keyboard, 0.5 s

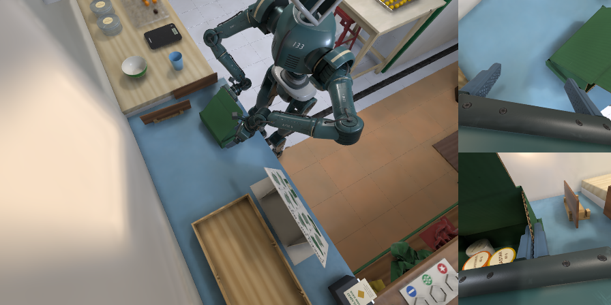R -85 1028 715, -83 9 -55, -55 0 84, 2. L 13 918 449, -56 83 -1, 35 25 90, 108. Base. Camera 1129, 0 93 37, 100 0 0

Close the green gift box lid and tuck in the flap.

R> x2 L> a18 r11 w52 k3 e13 l15
